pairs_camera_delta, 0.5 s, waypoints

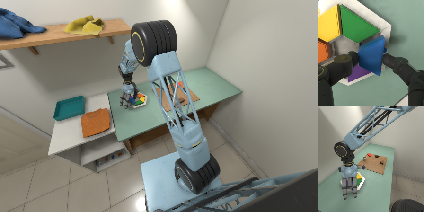R -240 -60 944, -3 68 73, -58 58 -57, 37, tips 0 -32 176, 30 98 176, 0 28 178, -30 98 176. Camera 741, 0 -66 -75

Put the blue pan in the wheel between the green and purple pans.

position x=+1 y=+4 z=+6 rotation rx=+0.0 ry=-0.1 rz=+0.0 grip=-15 thumb thumb_x=+0 thumb_y=+12 thumb_z=-3 index index_x=+0 index_y=+0 index_z=+0 middle middle_x=+0 middle_y=-16 middle_z=-5 ring ring_x=+0 ring_y=+0 ring_z=+0
